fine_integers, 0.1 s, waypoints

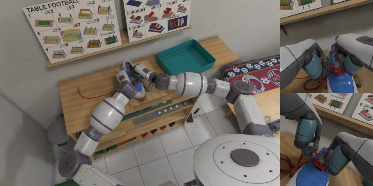R 898 32 877, 48 32 -82, 81 20 55, 0, tips 29 55 100, 26 60 154, 8 55 93. L 869 85 883, 32 -30 -90, -93 -27 -24, 0, tips 23 -50 133, 28 -64 136, 9 -56 79. Base. Camera 176 271 1826, 51 -20 -84, -37 -93 0
89807,3202,87727,16635,22678,8385,0,2918,5484,9961,2588,5957,15357,837,5465,9266,86919,8540,88292,23714,-18819,6932,0,2280,-4984,13311,2791,-6426,13573,863,-5581,7858,0,0,0

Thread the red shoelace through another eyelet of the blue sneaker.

89859,3223,87552,16660,22641,8468,0,3003,5478,9998,2587,5954,15422,835,5464,9254,86908,8447,87934,23247,-18103,7870,0,2567,-6022,12783,3052,-5307,12859,861,-5583,7851,-6,-1,-1
